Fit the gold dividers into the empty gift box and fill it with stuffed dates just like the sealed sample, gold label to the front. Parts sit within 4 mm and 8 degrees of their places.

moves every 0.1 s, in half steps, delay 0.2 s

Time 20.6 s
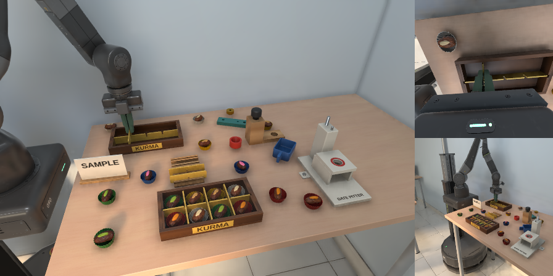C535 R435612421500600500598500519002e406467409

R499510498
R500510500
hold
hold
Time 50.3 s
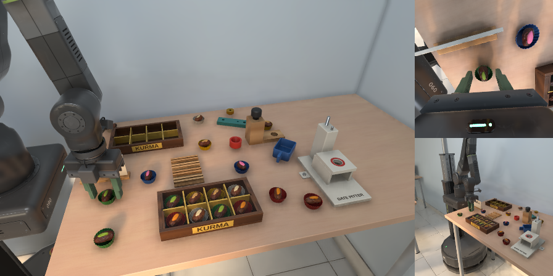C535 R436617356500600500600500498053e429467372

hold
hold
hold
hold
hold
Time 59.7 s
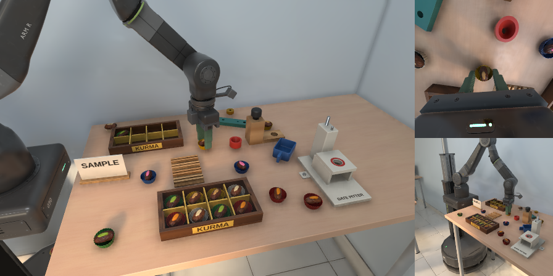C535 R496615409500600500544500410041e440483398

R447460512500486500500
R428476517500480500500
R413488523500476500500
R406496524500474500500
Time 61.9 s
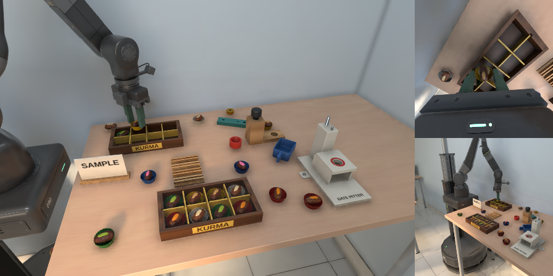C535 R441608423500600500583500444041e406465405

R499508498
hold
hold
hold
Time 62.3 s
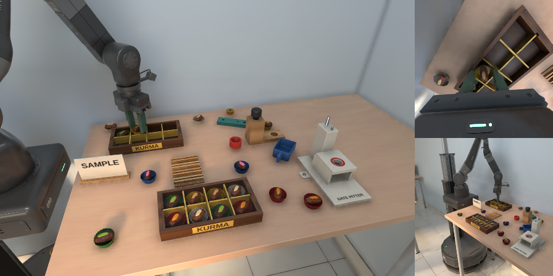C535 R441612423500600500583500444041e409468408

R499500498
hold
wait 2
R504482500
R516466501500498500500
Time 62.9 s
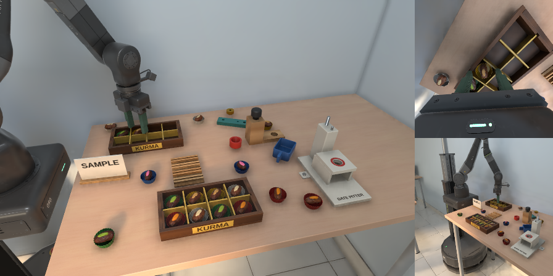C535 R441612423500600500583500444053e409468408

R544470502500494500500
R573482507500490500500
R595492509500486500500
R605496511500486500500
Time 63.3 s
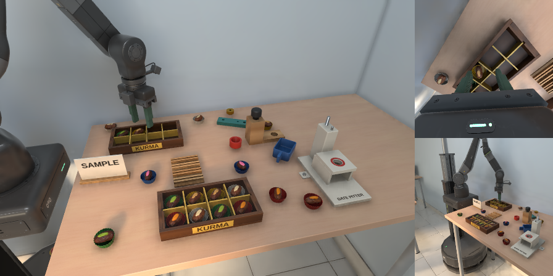C535 R448606424500600500585500447053e408466405

R608500512500486500500
R609500511499486498500
R608498509499486498500
R607498510502484499500
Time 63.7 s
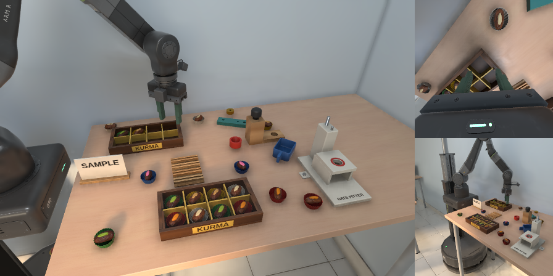C535 R471606427499600500590501456053e420471405

R607498510502484499500
R607498510499486498500
R608498512499486498500
R608498512502486499500
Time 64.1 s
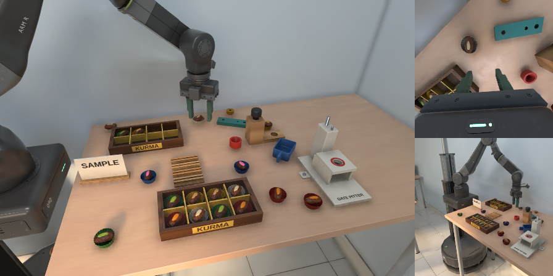C535 R495606429499600500595501467053e433480406

R607500510502486499500
R607498510499486498500
R608498512499486498500
R606498513502486499500
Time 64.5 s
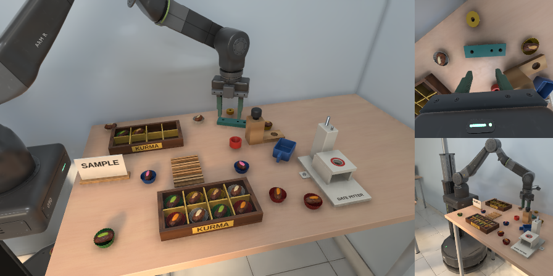C535 R519606432499600500597501478053e446493407

R602502510502486499500
R593504510501486497500
R565512507501492497500
R533516503501496497500
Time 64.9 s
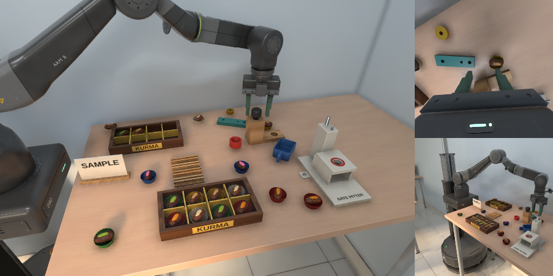C535 R542606434499600500599501489053e458512408

R512510501
hold
hold
hold
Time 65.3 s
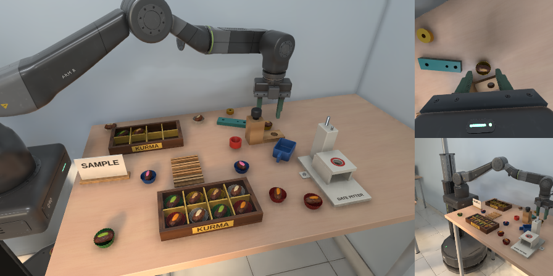C535 R550609435500600500600500492053e464525409

hold
R497510499500502500500
R497522499
R497528499500502500500
R497522499
R497516499
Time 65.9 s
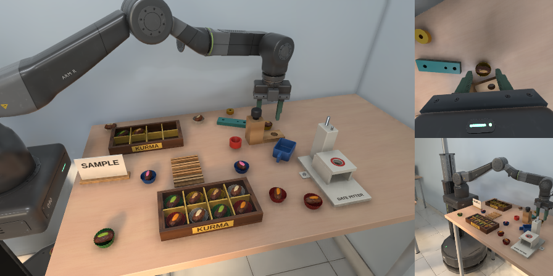C535 R549612435500600500600500491053e464526410

R497512499
R499506498
hold
hold
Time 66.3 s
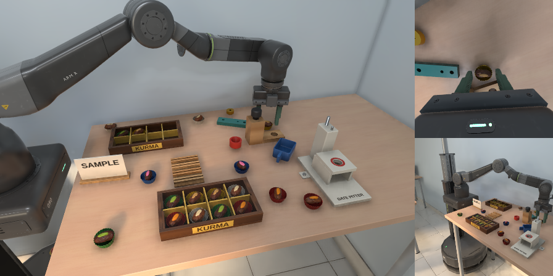C535 R549616435500600500600500490053e465528410

R497498499500500500486
hold
hold
hold
hold
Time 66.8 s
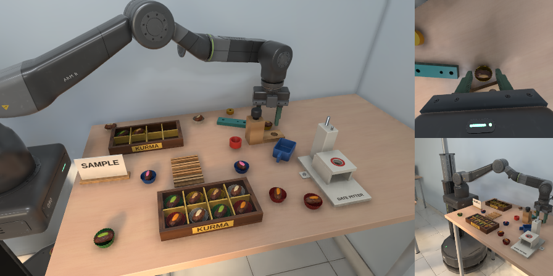C535 R549617435500600500600500490045e465528410

hold
R496474497
R494450497500498500500
R482438496500494500500
R466444495500486500500
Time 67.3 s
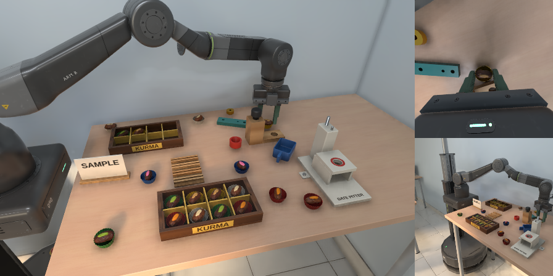C535 R549613435500600500600500490040e464527410

R443460494500478500500
R423480491500470500500
R411492490500466500500
R409496489501464502500
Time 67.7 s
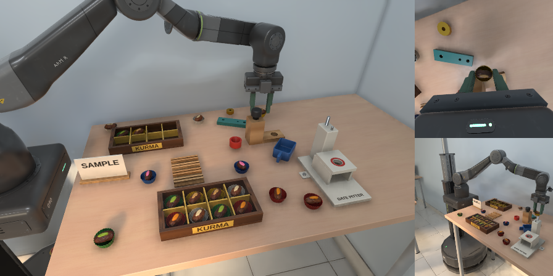C535 R540604434500600500600500504040e459513409

R407498490501462502500
R406498488500462500500
R407498490500464500500
R407498490500464500500
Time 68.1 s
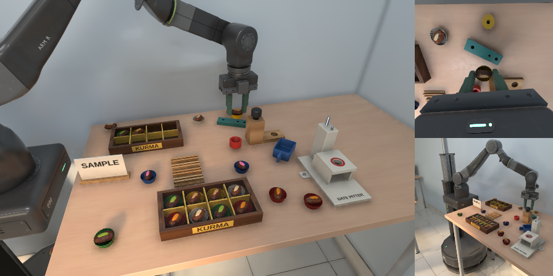C535 R520603432500600500595500531040e448495407

R408498487500462500500
R406498488498462501500
R407498490499464503500
R407498490501464502500
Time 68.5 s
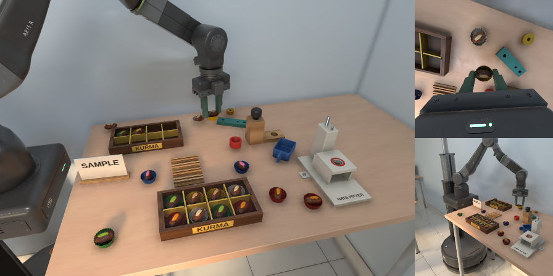C535 R499603430501600500582499557040e436483406

R409498489500464500500
R408498487500464500500
R407500490500462500500
R409500489500462500500
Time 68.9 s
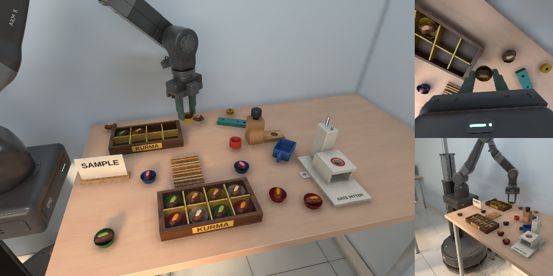C535 R479603428501600500564500577040e425475405

R411500490501466502500
R420504490501470502500
R443512491498478501500
R468518494498488501500
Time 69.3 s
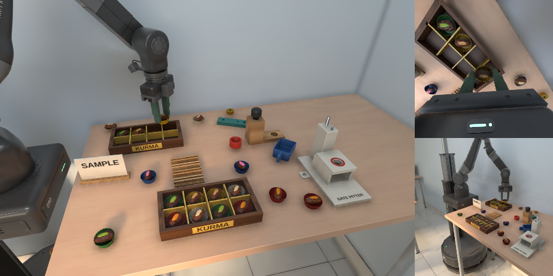C535 R460604426500600500540499592040e415468404

R487514498501494502500
hold
R499500498
hold
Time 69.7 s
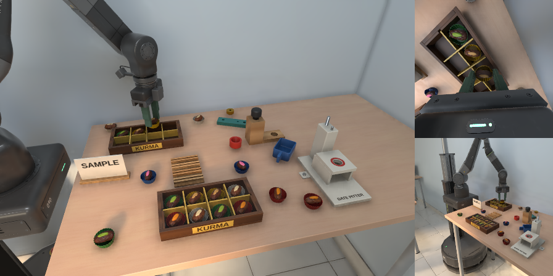C535 R454607426500600500532500595040e412468405

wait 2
R499510498
R497522499
R497524499
R499516498499500498513
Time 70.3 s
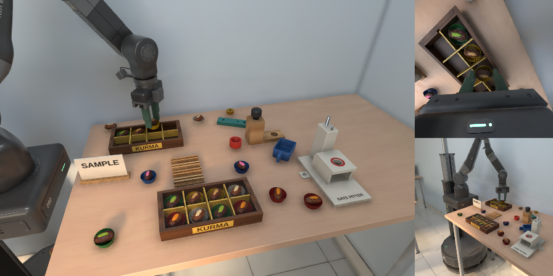C535 R454608426500600500532500595040e413468406

R499508498
hold
hold
hold
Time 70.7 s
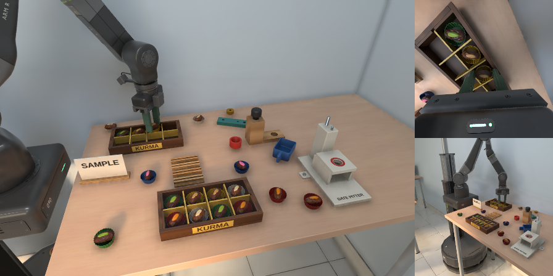C535 R453612426500600500532500595051e415471408

hold
R502480499501502502500
R503464501501506502500
R509468504501516502500
R515482508501524502500
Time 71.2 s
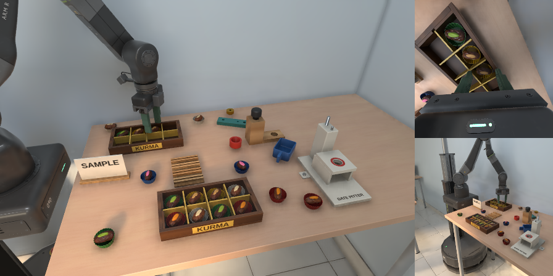C535 R454610426500600500533500595053e414470407

R522490511501530502500
R523496510501534502500
R524498512501536502500
R523500513503536501500
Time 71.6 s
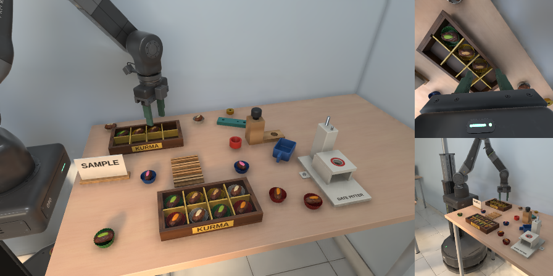C535 R457605428499600501548500588053e414469405

R523500513503536501500
R524498512503536501500
R524498512504536503500
R524498512504536503500
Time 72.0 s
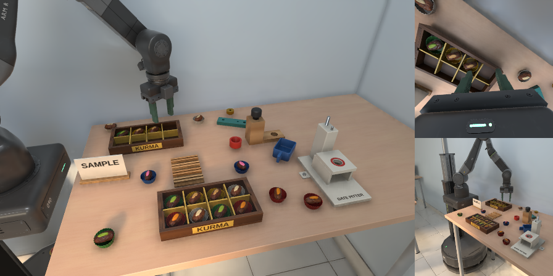C535 R462606431498600503570500571053e417470406

R523500513501534502500
R523498513501534502500
R524498512503536501500
R524498512504536500500
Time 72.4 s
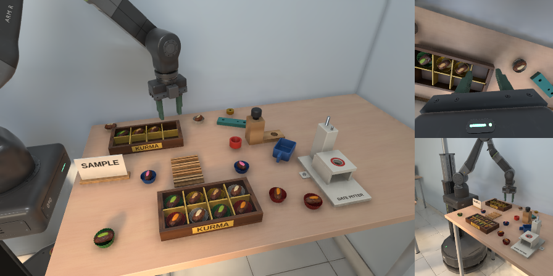C535 R468606434497600505587500550053e420473407

R524498512504534500500
R524498512503534501500
R523498513503536501500
R523498513502536499500
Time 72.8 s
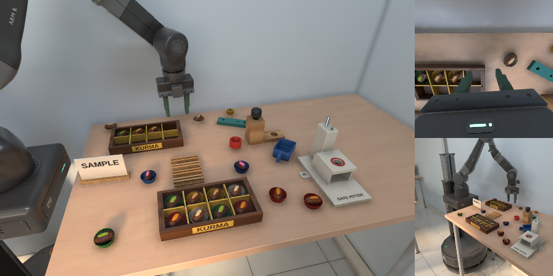C535 R474605437498600508597500525053e423474407

R524498512502536499500
R525498514504534500500
R524498512504534500500
R524498512504536498500
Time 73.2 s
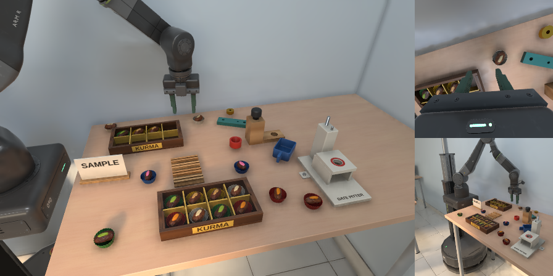C535 R479605440500600510600500498053e425476409

R524498512502536499500
R524500512502534499500
R525500509504534498500
R523504509504530498500
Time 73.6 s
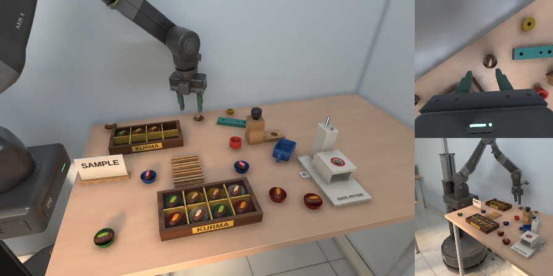C535 R485605444503599511596500471053e427478410

R515512508502522499500
R506520503502512499500
R502512499
R499502498500502500500
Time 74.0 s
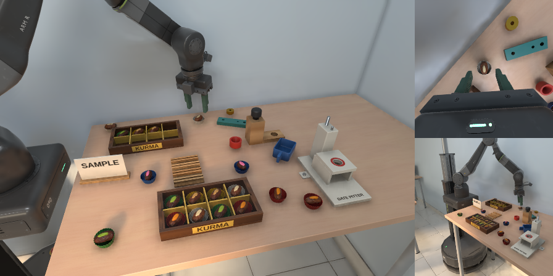C535 R490607446506599512587500451053e429481411

R499498498
hold
hold
hold
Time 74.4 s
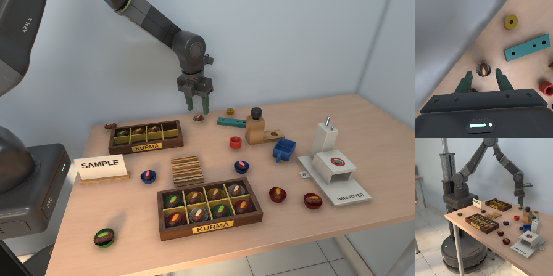C535 R490609446507599512586500448053e430482412

R496512497500504500500
R496524497500506500500
R497528499500506500500
R497524499
R496518497
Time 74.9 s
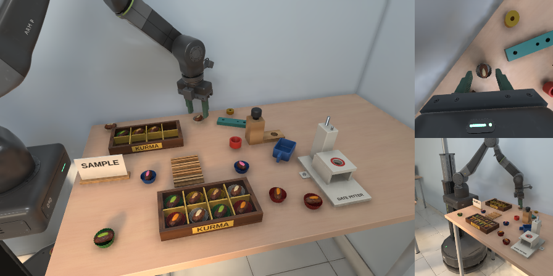C535 R490613446507599512584500446053e431483413

R498512496
R499506498
hold
hold
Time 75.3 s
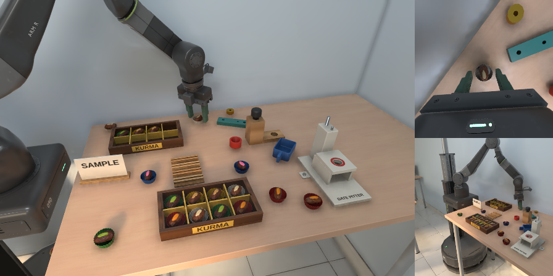C535 R490617446507599512584500445053e433486415

R499498498502500499486
hold
hold
hold
hold
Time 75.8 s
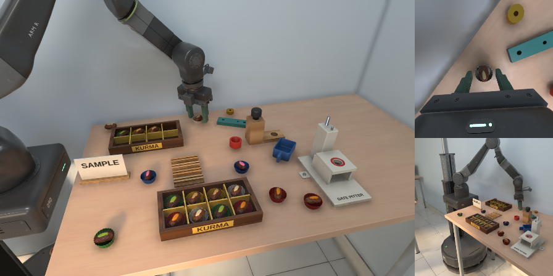C535 R490617446507599512584500445053e433486415

R499498498500500500497
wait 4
R498478496
R496460497
R489448492499500498500
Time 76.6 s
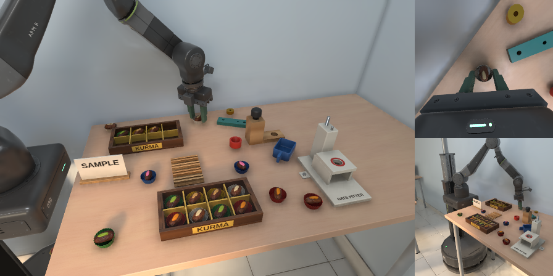C535 R490615446507599512584501445041e432485414

R480448483
R466456473
R450470461
R437484452
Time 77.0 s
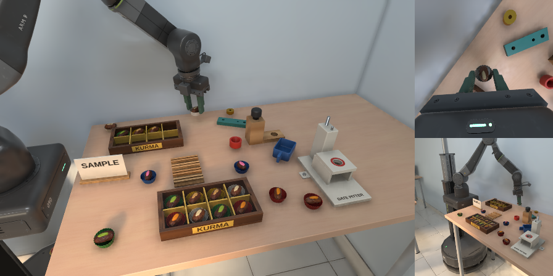C535 R487606444508599512584500445041e428479411

R429496447500502500500
R433502449
R443506455
R462514470
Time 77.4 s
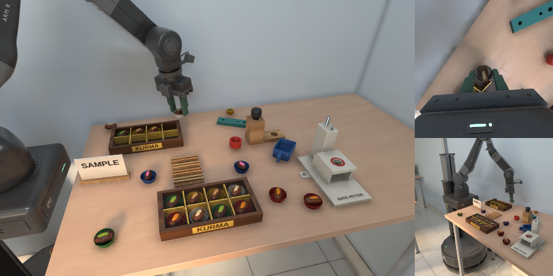C535 R473603434508599512583499444041e420471405

R480518483
R492512493
R496504497
hold
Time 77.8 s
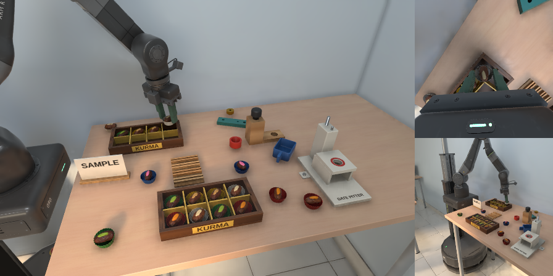C535 R466606428508599512583499444041e417469403

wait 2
R499510498
R499520498
R500520500
R500514500500500500512
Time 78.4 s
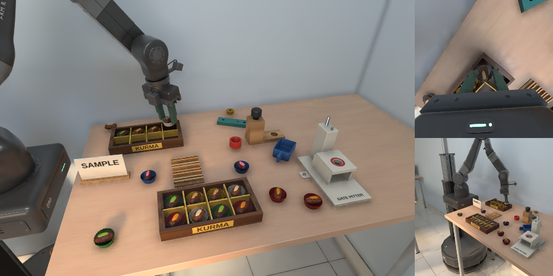C535 R466608428508599512583500444041e418470404

R499508498
hold
hold
hold
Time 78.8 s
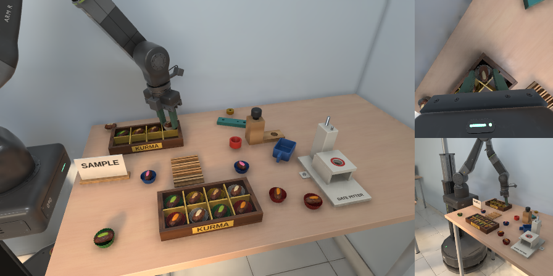C535 R466611429508599511583500444042e420472406

hold
R502482495
R510468488
R530472466499496503500
R549482447497492504500
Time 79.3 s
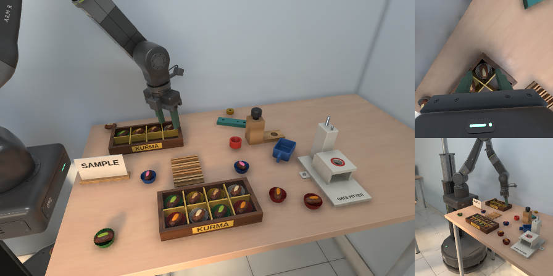C535 R467610428508599511583500444053e419471405

R565492435496492502500
R573496428496492502500
R576498425496492502500
R574500425496490500500
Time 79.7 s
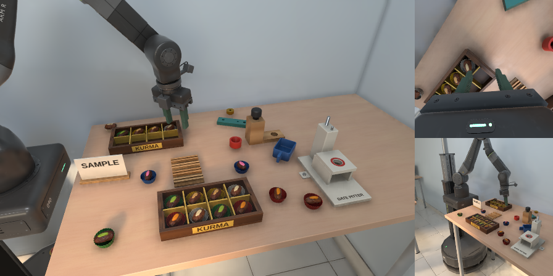C535 R477606418506599510586500448053e424470398

R572500426496490500500
R574500425496490502500
R576498425496492502500
R574498425496492500500
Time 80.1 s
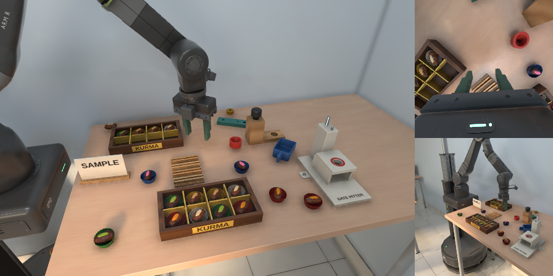C535 R495606400503600508589500455053e437476388

R572498426496490500500
R574500425496490500500
R575500427496492500500
R575498427496492500500
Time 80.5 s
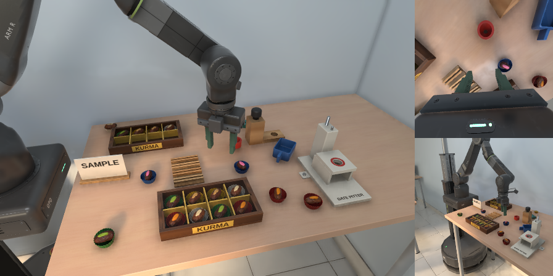C535 R510606386502600506592501461053e444480382

R574498425496490500500
R572500426496490500500
R568502431496492500500
R563504438497494499500
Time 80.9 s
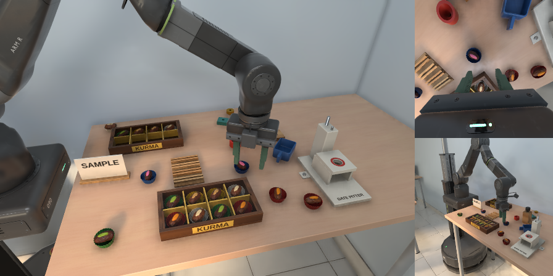C535 R527606369500600503595500468053e454489374

R543512457497496499500
R520518478497496499500
R506514495
hold
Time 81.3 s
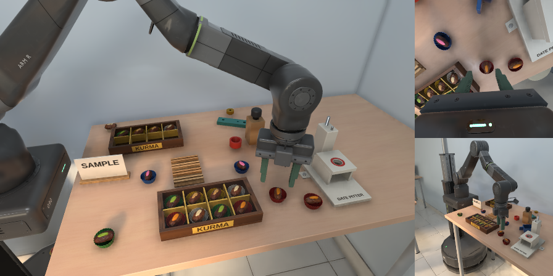C535 R540608356500600501596500472053e462499368

hold
hold
hold
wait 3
R498498501
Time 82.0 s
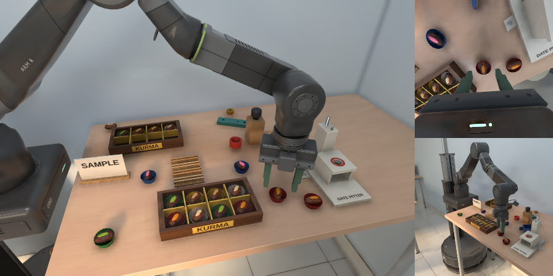C535 R541609355500600500596500473053e463501367

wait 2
R497510504
R498522505500498500500
R498526505
R499520503
R498516501
R497514499
